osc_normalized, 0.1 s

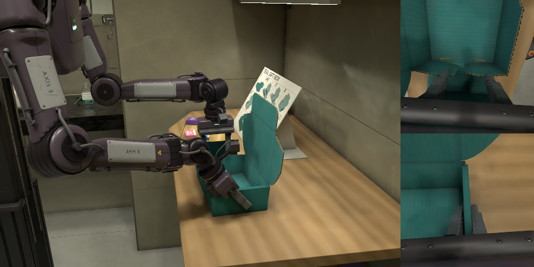R 532 -100 32, 65 -3 -76, 7 -99 9, 13. L 491 134 83, 1 0 -100, -100 -2 -1, 64. Base. Camera 319 -960 556, 10 93 -34, 99 -12 -3

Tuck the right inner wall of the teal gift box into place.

[-0.001, -0.002, -0.001, -0.022, -0.003, -0.005, 0.49, 0.000, 0.000, 0.000, 0.000, 0.000, 0.000, -0.17, 0.000, 0.000, 0.000]
